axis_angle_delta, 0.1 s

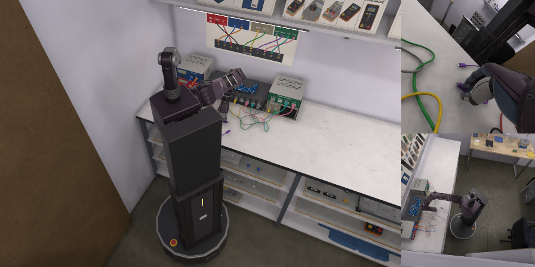R 250 -417 823, -14 9 -99, -71 69 16, 10, tips 12 28 104, 17 51 105, 3 50 105, -10 52 102, -23 53 92. Base. Camera -767 311 2125, 58 -31 -76, -50 -87 -3

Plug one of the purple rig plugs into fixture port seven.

position: -0.3 0.3 -0.2; rotation: -0.62 -0.63 0.47 0.1; gripper: 1.0; thumb: 0.0 -0.1 0.0; index: 0.0 0.0 0.0; middle: 0.0 0.0 0.0; ring: 0.0 0.0 0.0; little: 0.0 0.0 0.0
base: 0.0 0.0 0.0
